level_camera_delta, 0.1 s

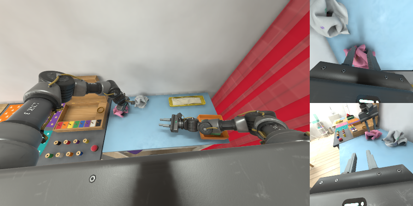R 44 683 281, -94 28 20, 20 0 98, 29. L -232 737 429, 3 98 17, -35 17 -92, 36. Base. Head -5 57. Camera 838, 0 84 54, 100 0 0

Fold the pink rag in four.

R500500500 L499501504500518503500 B500500500 E501500
